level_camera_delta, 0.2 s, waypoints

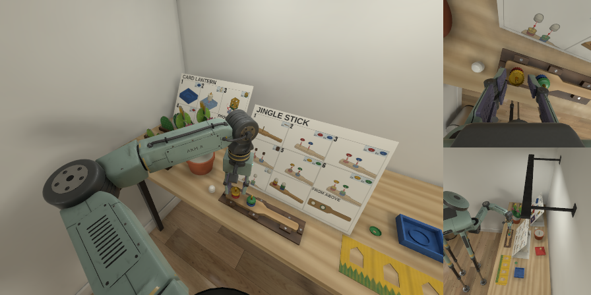R 50 482 385, 0 100 1, 96 0 -26, 41. Base. Camera 545, 0 62 78, 100 0 0

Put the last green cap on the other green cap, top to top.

R502481500509495498504 B500500500
